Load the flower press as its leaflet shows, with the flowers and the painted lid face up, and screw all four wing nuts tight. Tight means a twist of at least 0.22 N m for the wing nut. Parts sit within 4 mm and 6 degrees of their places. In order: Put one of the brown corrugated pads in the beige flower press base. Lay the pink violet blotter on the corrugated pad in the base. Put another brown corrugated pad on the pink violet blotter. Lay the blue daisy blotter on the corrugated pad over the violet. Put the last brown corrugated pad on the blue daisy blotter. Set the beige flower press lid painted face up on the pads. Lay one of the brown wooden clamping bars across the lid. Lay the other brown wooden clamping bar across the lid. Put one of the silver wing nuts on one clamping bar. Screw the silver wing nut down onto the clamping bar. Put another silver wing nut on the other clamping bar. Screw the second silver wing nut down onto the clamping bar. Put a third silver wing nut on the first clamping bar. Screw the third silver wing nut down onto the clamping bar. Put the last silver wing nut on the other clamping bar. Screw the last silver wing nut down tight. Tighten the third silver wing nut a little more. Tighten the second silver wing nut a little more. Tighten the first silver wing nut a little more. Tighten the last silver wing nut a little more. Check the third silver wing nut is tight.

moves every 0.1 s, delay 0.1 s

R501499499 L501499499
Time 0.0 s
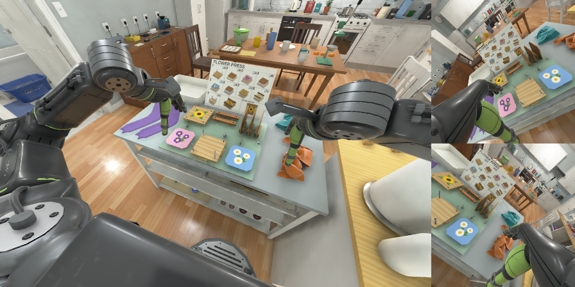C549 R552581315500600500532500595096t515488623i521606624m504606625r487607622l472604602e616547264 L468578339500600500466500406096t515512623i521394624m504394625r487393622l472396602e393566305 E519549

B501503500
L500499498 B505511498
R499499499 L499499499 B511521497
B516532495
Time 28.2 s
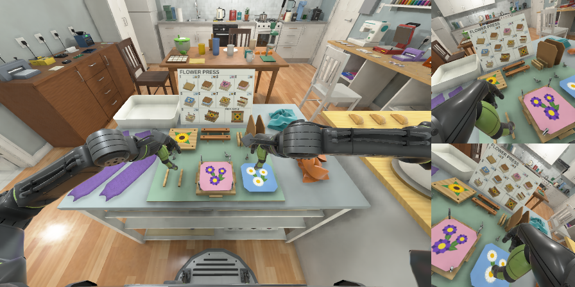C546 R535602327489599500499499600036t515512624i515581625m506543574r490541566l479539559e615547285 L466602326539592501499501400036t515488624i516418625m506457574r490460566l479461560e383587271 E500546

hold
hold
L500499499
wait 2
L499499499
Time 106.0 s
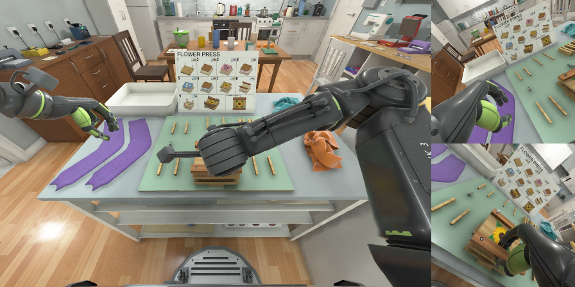C546 R500596312503600501498499600019t515527625i524562626m507561626r490542556l478542551e572537309 L424573327526597500500500400024t515472624i524433625m506433625r490460567l478461560e368555247 E500546

R501509499
hold
hold
Rt501510498i500497499m499495498r500501500
Rt500503499i500499499m500498499
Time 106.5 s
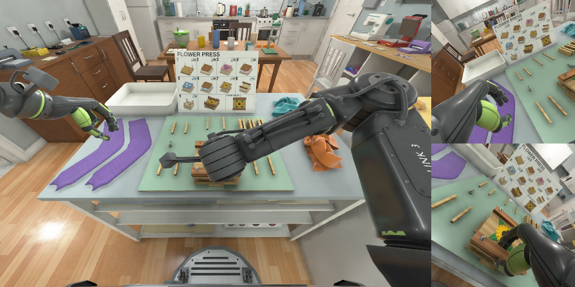C546 R500598312503600501498499600020t515527625i524561625m506561625r490542556l478542551e572538310 L424573327526597500500500400024t515472624i524433625m506433625r490460567l478461560e368555247 E500546

Rt500499500i500501500m500501500r500499500
Rt500497500i500503500m500503500r500499500
Rt500495500i500505500m500505500
Rt500492500i500512500m500511500r500500503l500499504
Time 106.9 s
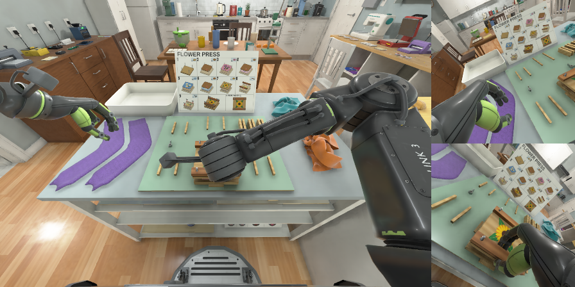C546 R500598312503600501498499600025t515524625i524564625m506564625r490542556l478542551e572538310 L424573327526597500500500400024t515472624i524433625m506433625r490460567l478461560e368555247 E500546

Rt500496500i500513500m500508500r500499504l500499503
Rt500500499i500511500r500499508l501498506
R501497500t500502500i500507500l501499503
R501485500l500500503
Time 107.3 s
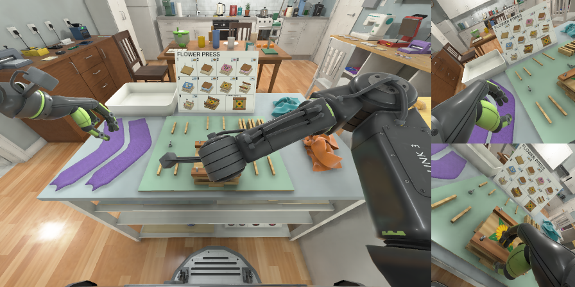C546 R500598312503600501498499600039t515520624i524576625m506572625r490540562l478540556e572538310 L424573327526597500500500400024t515472624i524433625m506433625r490460567l478461560e368555247 E500546

R501471499i500498501r500500502l500500502
R501467499i500495501l501499502
R500471499i500495500r500500501l501499502e502482494
R501483499
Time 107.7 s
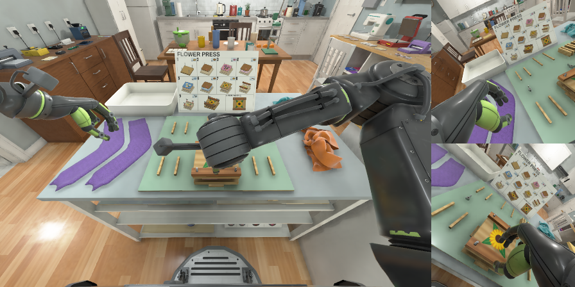C546 R500586312503600501498499600037t515521625i524574626m506572625r490540566l479539559e574531307 L424573327526597500500500400024t515472624i524433625m506433625r490460567l478461560e368555247 E500546

R501494499
hold
hold
hold
R510499507500495500500t500506500i500496500m500495500
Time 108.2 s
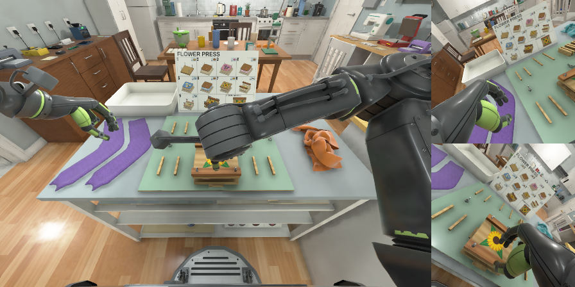C546 R500585312503600501498499600037t515521625i524573625m506572625r490540566l479539559e574530307 L424573327526597500500500400024t515472624i524433625m506433625r490460567l478461560e368555247 E500546

R521499516500490500500
R533499524500485501500i500496500m500495500
R541499529500481501500t500503500i500496500m500497500
R545498533500479501500t500504499i500498500m500498499
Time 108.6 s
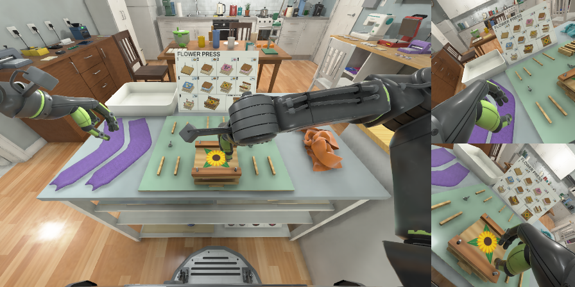C546 R510585320503600501481500598026t515526625i524568625m506567626r490540566l479539559e588534303 L424573327526597500500500400024t515472624i524433625m506433625r490460567l478461560e368555247 E500546

R547498536500477500500t500502500i500497500m500499500
R547498536500477500500t500504499i500499500m500497499e545518465
R548498536500477500500t500499500i500501500m500501500e534515469
R548499536500476500500i500499500m500501500e524515476
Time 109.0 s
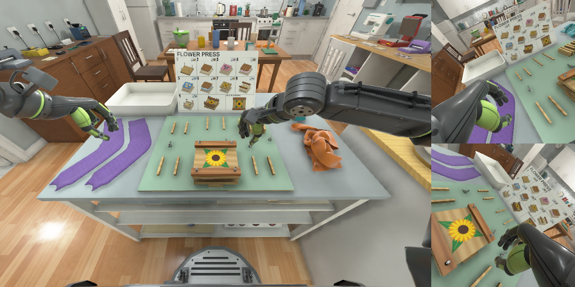C546 R532584338501600500446500584020t515530624i524566625m506564625r490540566l479539559e614545286 L424573327526597500500500400024t515472624i524433625m506433625r490460567l478461560e367555246 E500546

R548499537500476501500i500499500e515513484
R548499536500477501500i500499500
R547500535500477500500
R540505531500479500500
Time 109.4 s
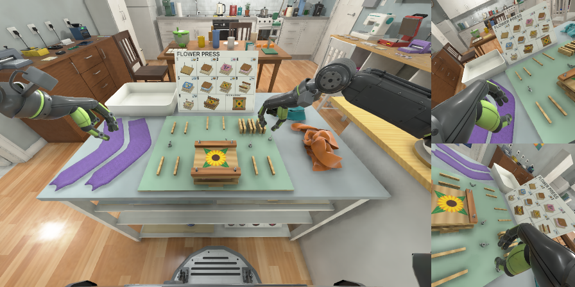C546 R552583354499600500421500561022t515528624i524565625m506566625r490540566l479539559e618550283 L424573327526597500500500400024t515472624i524433625m506433625r490460567l478461560e367555246 E500546

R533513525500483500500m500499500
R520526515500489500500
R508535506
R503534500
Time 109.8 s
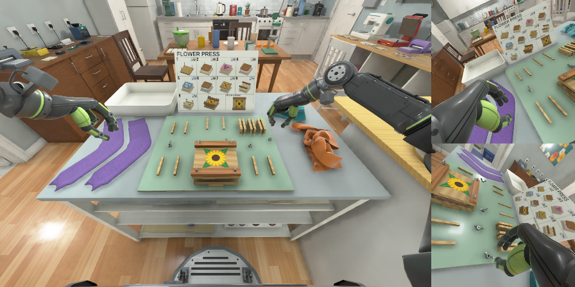C546 R561594362498600499412499547022t515528624i524565625m506565625r490540566l479539559e615556286 L424573327526597500500500400024t515472624i524433625m506433625r490460567l478461560e367555246 E500546

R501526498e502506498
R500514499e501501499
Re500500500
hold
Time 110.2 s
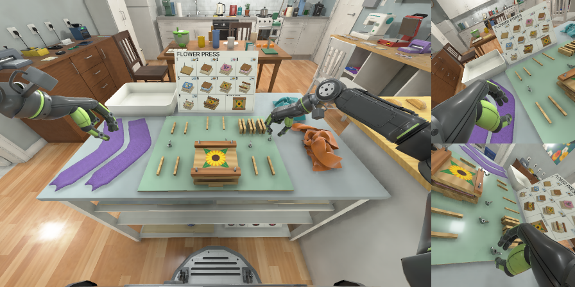C546 R561601362499600500412499547022t515528624i524565625m506565625r490540566l479539559e616557285 L424573327526597500500500400024t515472624i524433625m506433625r490460567l478461560e367555246 E500546

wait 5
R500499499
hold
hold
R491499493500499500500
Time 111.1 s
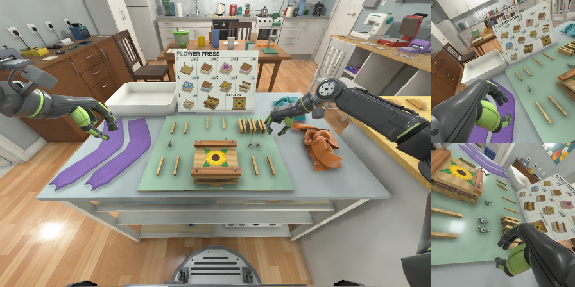C546 R561601362499600500412499547022t515528624i524565625m506565625r490540566l479539559e616557285 L424572327526597500500500400024t515472624i524433625m506433625r490460567l478461560e367555246 E500546

R481499487
R474499482500498500500
R472499481
R475499483500499500500
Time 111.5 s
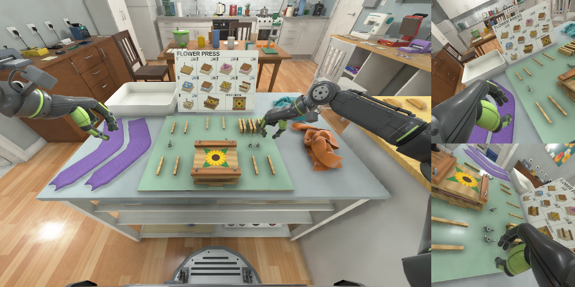C546 R551601355499600500411499545022t515528624i524565625m506565625r490540566l479539559e616557285 L424572327526597500500500400024t515472624i524433625m506433625r490460567l478461560e367555247 E500546

R482499487500499500500
R491499493
hold
R500499499
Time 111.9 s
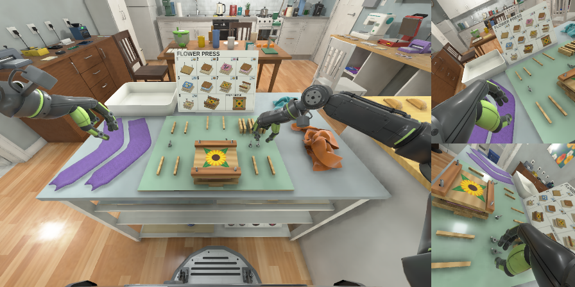C546 R546601352499600499410500544022t515528624i524565625m506565625r490540566l479539559e616557285 L424572327526597500500500400024t515472624i524433625m506433625r490460567l478461560e367555247 E500546

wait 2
R493500499501495500500t500502500i500499500m500499500
R485502500501491500500t500507498i500497499m500497499r500500498l500501498
R480503501500488500500t500502500i500499500m500499500r500499500l500501500
R479503501500488501500t500504499i500498499m500498499r500500499l500500499
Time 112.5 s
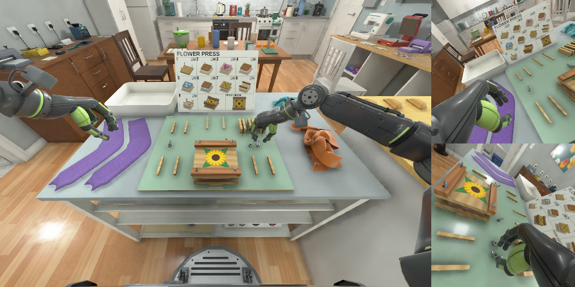C546 R542602352499600500408499538019t515530624i524564625m506564625r490540566l479539559e614558287 L424572327526597500500500400024t515472624i524433625m506433625r490460567l478461560e367555247 E500546

R483505500500490501500t500498500i500501500m500500501r500500501l500500501
R490508499500493500500t501504500i500498500m500498500r500501499l500500499
R496510499t500503499r500500497l501500497
R499512499t500504499m500498499r500500497e498502502
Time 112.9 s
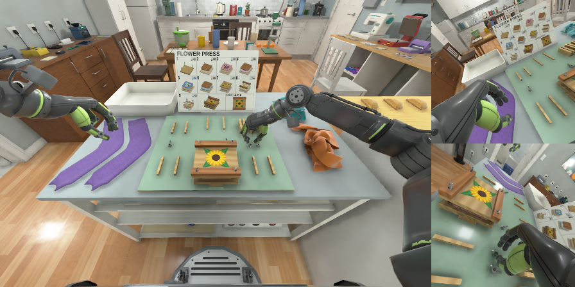C546 R535604353499600500403499524016t515532623i524563625m506563625r490540565l478539559e609560292 L424573327526597500500500400024t515472624i524433625m506433625r490460567l478461560e368555246 E500546

R501512499t499496501i500501500m500502500r500500502l500500502 Le500497499
R501509500t500499502i500497501m500496501
Rm500497501r500500503l500500503
Rt500497500i500496500m500496500
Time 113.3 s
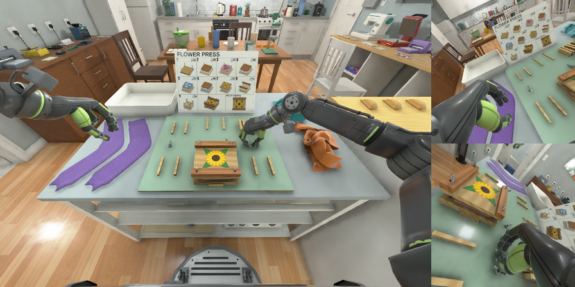C546 R535610353499600500403499523014t515533624i524562625m506562625r490540565l478539559e609562293 L424573327526597500500500400024t515472624i524433625m506433625r490460567l478461560e367555246 E500546

R501500499t500497500i500494500m500495500
Ri500494500m500495500
Ri500494500m500495500
Rt500502500m500499500
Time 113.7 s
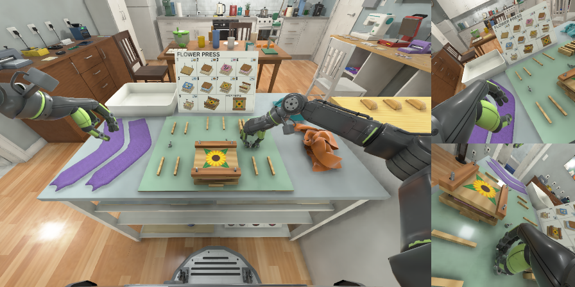C546 R535610353499600500403499523010t515530624i524556626m506555626r490540566l479539559e609562293 L424573327526597500500500400024t515472624i524433625m506433625r490460567l478461560e368555246 E500546

Rt500507498i499497498m500498498r500500499l500500499
R501498499t501509498i499497498m500497498r500500497l500500497
R501488499l501500497
R500475499i499497499m499496498r500500497
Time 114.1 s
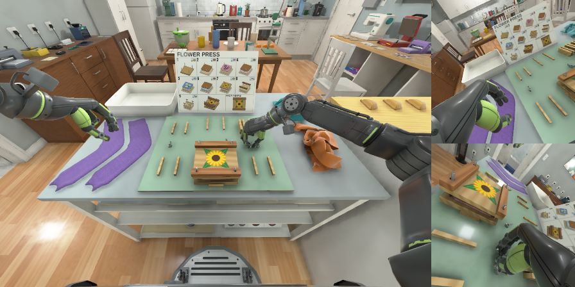C546 R535610353499600500403499523007t515532624i524553625m507554625r490540564l478539558e609561293 L424573327526597500500500400024t515472624i524433625m506433625r490460567l478461560e367555246 E500546

R501462499t500507498i499496499m499495498r500500497l501501498
R500455499l500500498
R498449498500498500500r500500497l500500498
R494450496500494500500r500500497l500500498
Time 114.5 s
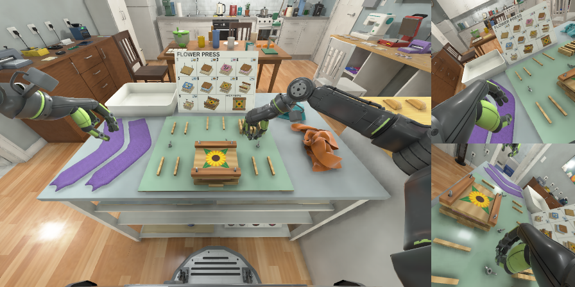C546 R535596353499600500403499523006t515532624i524553625m506554625r490540561l479540555e609557293 L424573327526597500500500400024t515472624i524433625m506433625r490460567l478461560e367555246 E500546

R485467492500485500500e484486513
R476488488500477500500e480494515
R471499485500473500500i499497499m500496499r500501499l500501499
R471501484499473500500
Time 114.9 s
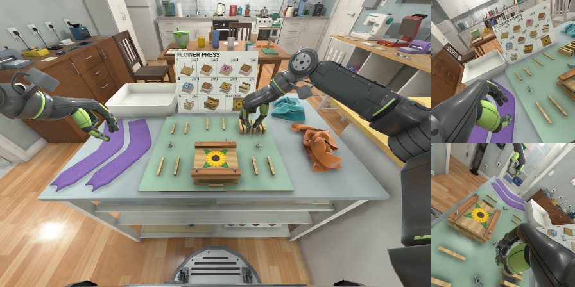C546 R527582349499600500400499498006t515532624i524553625m506554625r490540559l479540553e600551299 L424573327526597499500499400024t515472624i524433625m506433625r490460567l478461560e367555246 E500546

R474500486500475500500
R478500488500479500500m500496498r499501499
R483502490500484500500
R489506493500489500500
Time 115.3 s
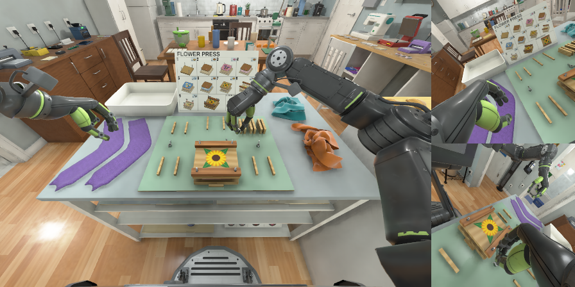C546 R516583343499600500407499464006t515532624i523553626m506554626r490541558l478541552e590552305 L424573327526597500500500400024t515472624i524433625m506433625r490460567l478461560e368555246 E500546

R495512495500494500500
R499515498
R501510499
hold
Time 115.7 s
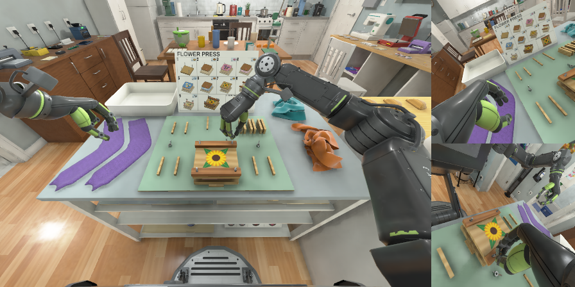C546 R514587342499600500410499456006t515532624i523553626m507554626r490542558l478541552e589555306 L424573327526597500500500400024t515472624i524433625m506433625r490460567l478461560e368555246 E500546

hold
hold
R500501499500499500500
R499503498e499499500
R500506498e501501500
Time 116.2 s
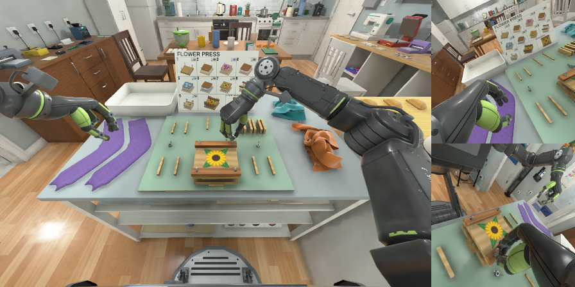C546 R514589342499600500410499456006t515532624i523553625m507554626r490542558l478541552e588555306 L424573327526597500500500400024t515472624i524433625m506433625r490460567l478461560e368555246 E500546

R501507499e502502499
R501508499
R501507499
R501504499
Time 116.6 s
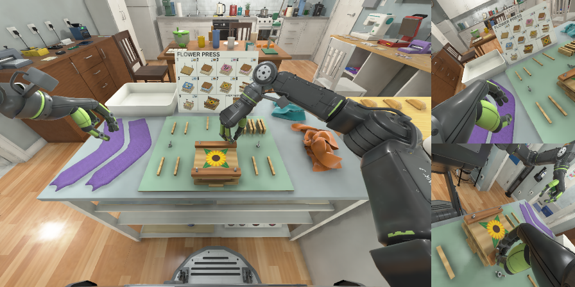C546 R514592341499600500410499456006t515532624i523553625m507554626r490542558l478541552e589556306 L424573327526597500500500400024t515472624i524433625m506433625r490460567l478461560e368555246 E500546

R500501499
hold
hold
R503499498t499504499i500499499m500498499
R504497497t500501500i500501500m500500501
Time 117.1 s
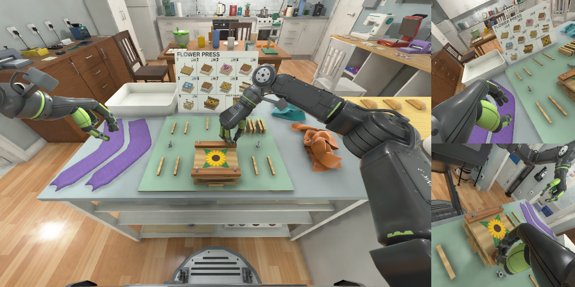C546 R514593341499600500410499456006t515532624i523553625m506553625r490542558l478541552e589557306 L424573327526597500500500400024t515472624i524433625m506433625r490460567l478461560e368555246 E500546

R504497497t500498500i500502500m500502500
R503498498500503500500t500496500i500504500m500504500
R502499498500521500500t500495500i500504500m500504499
R500499498500541500500t500499500
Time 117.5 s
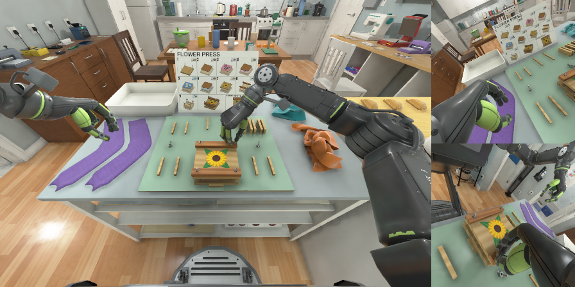C546 R515593341500600499409499458010t515530624i524555625m507556626r490542558l478541552e590557305 L424573327526597499500499400024t515472624i524433625m506433625r490460567l478461560e368555246 E500546

R500499498500548500500t500503500i500506500m500505500r500500502l500500502e531488481
R499498499501546501500e524477483
R498498500501544501500t500502500
R499498500500543501500i500501500r500500502l501499502
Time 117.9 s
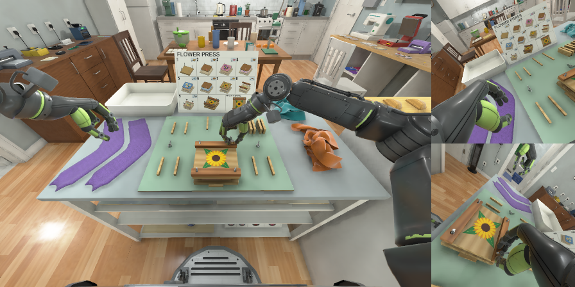C546 R514593341500600500404500528016t515531624i524562625m507562626r490541559l478541554e603549297 L424573327526597500500500400024t515472624i524433625m506433625r490460567l478461560e367555246 E500546

R499499500500542501500l501498503
R499499499500541500500r500500502e495493503
R499499500500542500500t502502500r500500502l500500502e489502509
R499499501500545500500l500500501
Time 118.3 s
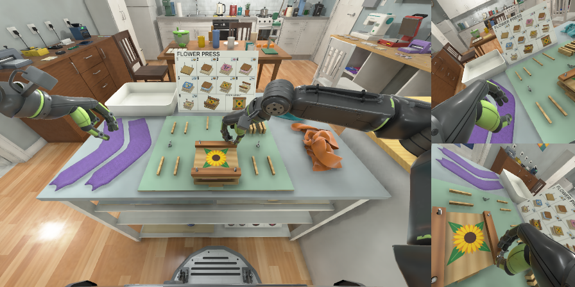C546 R514593341500600499438501578018t513530624i524562625m507563626r490541562l479539557e602546298 L424573327526597500500500400024t515472624i524433625m506433625r490460567l478461560e368555246 E500546

R499499501500549500500r500499501
R500499501500552499500m499499499r500499501
R500499501500553499500t503503499e455485520
R500499501500553499500e453483517
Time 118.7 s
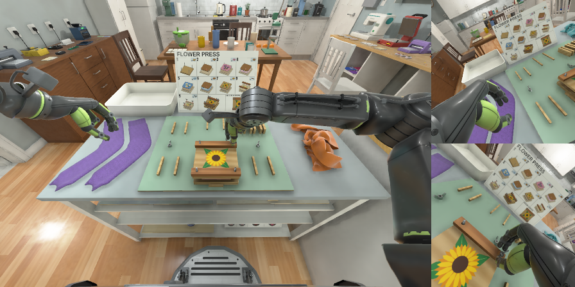C546 R514593342499600499496501600018t514530625i524562625m506563626r490541563l478539558e592544303 L424573327526597500500500400024t515472624i524433625m506433625r490460567l478461560e367555246 E500546

R500499500500551499500t504503499e454480512
R501494499500521499500
R500488498500481500500t503500500m501500500r500500503l501500502
R502486497499454500500t501504499i500498499m500498499r500500502e540497485
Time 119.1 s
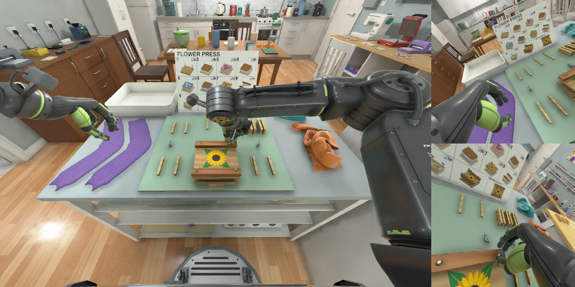C546 R514593342500600500553500585016t515531624i524562625m506563625r490540563l478539558e577537308 L424573327526597499500499400024t515472624i524433625m506433625r490460567l478461560e368555246 E500546

R503486497499445500500t500508498i499496499m500496499r500500499l501500499e546500480
R502489497500444500500t500513496i499494498m500494498r500500497e545507479
R500493497500446500500t499496501i500502501m500501501r500500499l500500499
R500495497500450500500r500500502l500500502
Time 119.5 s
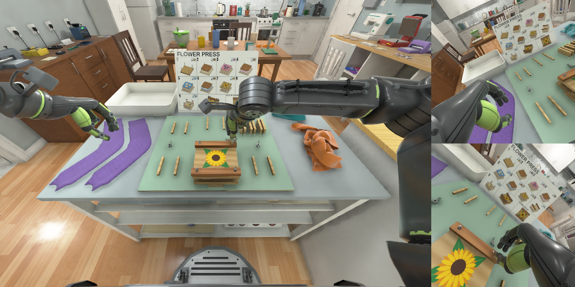C546 R514587341500600499481501598005t516539622i523559624m506559624r490540564l479539558e594537300 L424573327526597500500500400024t515472624i524433625m506433625r490460567l478461560e367555247 E500546

R502497498500454501500l500500502
R503498499499456501500r500500502
R503499499499456501500
R502499499500456501500e496512505
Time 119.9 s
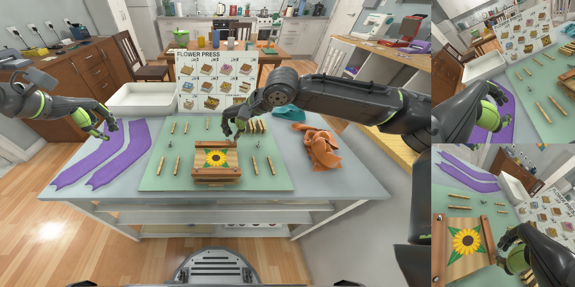C546 R514586341501600499417501556016t515531624i523562625m506562625r490540566l479539559e603546297 L424573327526597500500500400024t515472624i524433625m506433625r490460567l478461560e367555246 E500546

R502499499500456501500
R502499499500453501500
R502501499500449500500
R502501500500445500500e461508522
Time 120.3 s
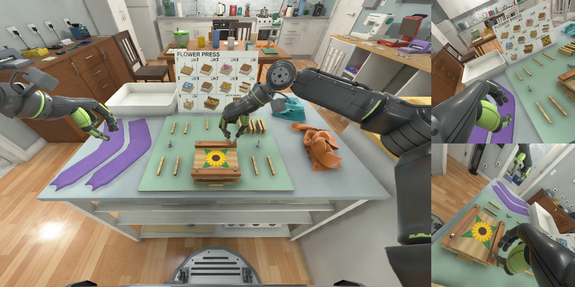C546 R514586341500600500400499491016t515531624i523562625m506562625r490540566l479539559e595552302 L424573327526597500500500400024t515472624i524433625m506433625r490460567l478461560e368555246 E500546

R502502500500442500500
R502505500500441500500
R502508500500442500500e444496517
R502510500500452499500e454488510
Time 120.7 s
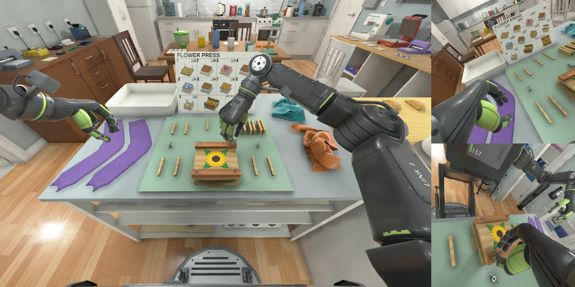C546 R515588341498600500433499426016t515531624i523562625m506562625r490540566l479539559e580554309 L424574327526597499500499400024t515472624i524433625m506433625r490460567l478461560e367555246 E500546

R502512500501467499500e470489505
R502510500501499499500e500494499
R502505499501532499500e530499494
R502502498500550499500e547504488
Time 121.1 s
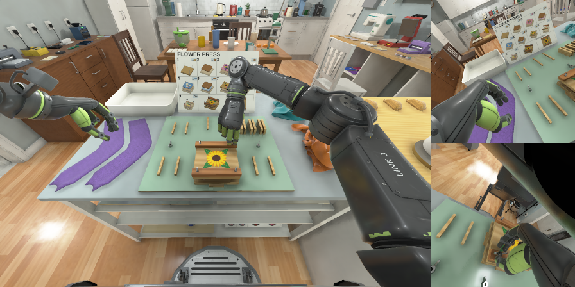C546 R515593341499600499470499405016t515531624i523562625m506562625r490540566l479539559e569550312 L424573327526597500500500400024t515472624i524433625m506433625r490460567l478461560e368555246 E500546

R500500497500555500500 Le500501501
R499499498500555500500
R499498498500555500500t500501500
R499498499500553501500
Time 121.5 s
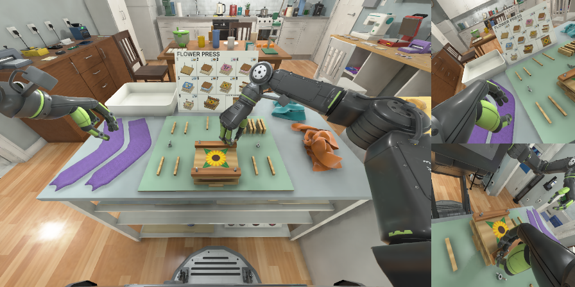C546 R515593341500600500413500452018t515530624i523562625m506563626r490540566l479539559e589550305 L424573327526597500500500400024t515472624i524433625m506433625r490460567l478461560e368555246 E500546

R499498499501550501500t501502500
R499498499501546501500e521478482
R499498499501542501500m500498499
R499498499500539501500t502502500
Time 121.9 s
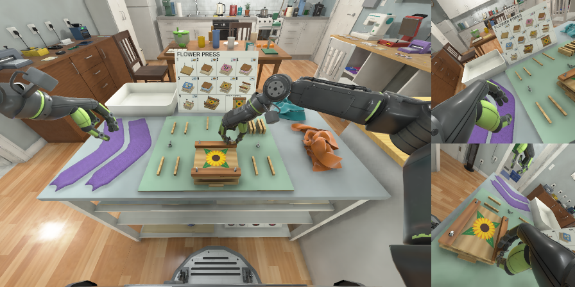C546 R514593341500600499405500531017t514530624i523562625m506563626r490540566l479539559e603541296 L424573327526597499500499400024t515472624i524433625m506433625r490460567l478461560e367555246 E500546

R499498499500537501500t502502500e496471494
R499499500500537501500
R499499500500538500500m500498499
R499499500500541500500t502503500e479480507
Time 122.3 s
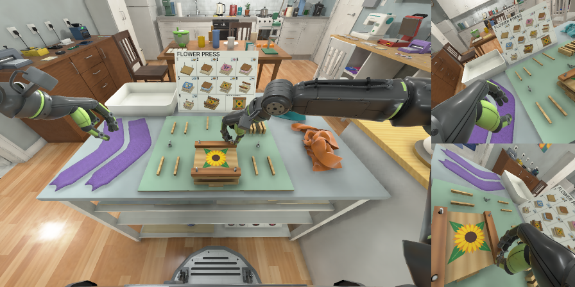C546 R514593341499600499435500576017t514531625i523562625m506563625r490540566l479539559e600530295 L424573327526597500500500400024t515472624i524433625m506433625r490460567l478461560e368555246 E500546

R499499500500544500500
R500499500500548499500t503502500
R500499501500552499500t503502499e454485516
R500499501500554499500m500498500
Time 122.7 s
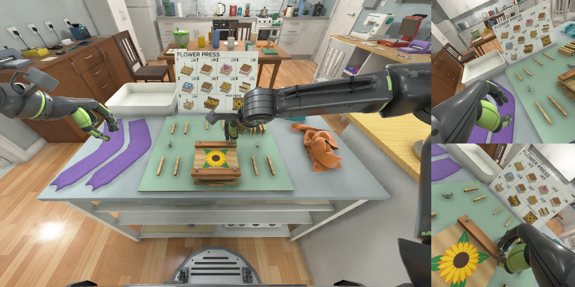C546 R514594341499600499488501599016t515532625i523562625m506563625r490540566l479539559e590526299 L424573327526597500500500400024t515472624i524433625m506433625r490460567l478461560e367555246 E500546

R501499501500554499500e448493514
R501498500500544499500
R500498499500523499500
hold
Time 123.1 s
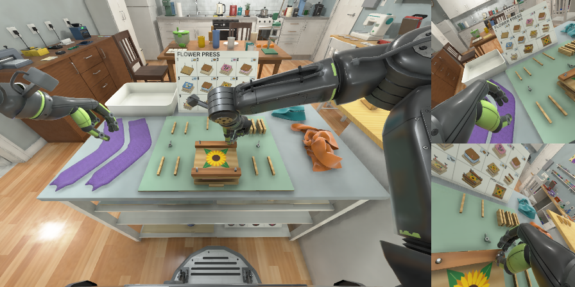C546 R514594342500600500558500582016t515531624i523562625m506562625r490540566l479539559e572522304 L424573327526597499500499400024t515472624i524433625m506433625r490460567l478461560e368555246 E500546

R501499499499501500500
hold
hold
Rm500499499
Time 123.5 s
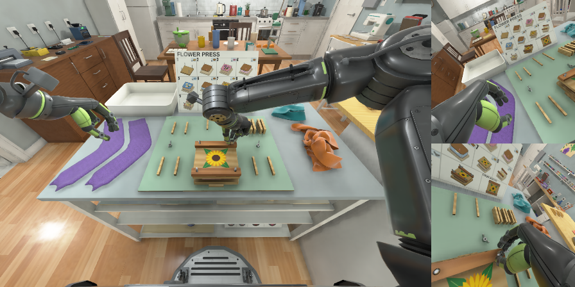C546 R514593342500600499563501578016t516532624i523562625m507562626r490540566l479539559e570522304 L424573327526597500500500400024t515472624i524433625m506433625r490460567l478461560e368555246 E500546

R501497499500491500500
R501491498500472500500t501501500
R501487498500455500500e541496486
R501486497500446501500m500501500e550502482
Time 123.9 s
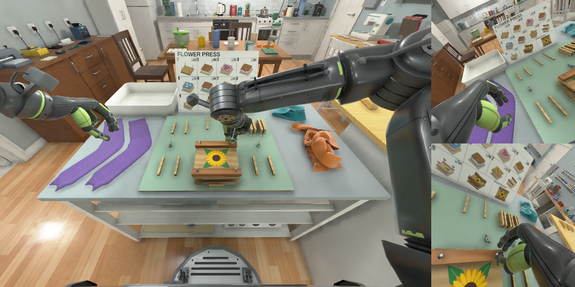C546 R514591342500600499539501592014t516532624i523562625m507561625r490540566l479539559e575522303 L424573327526597499500499400024t515472624i524433625m506433625r490460567l478461560e368555246 E500546

R501487497500445501500t499499500m500501501e550510482
R501491497500448501500e542511483
R501495497500452501500e533512486
R502496498500456501500e526515490
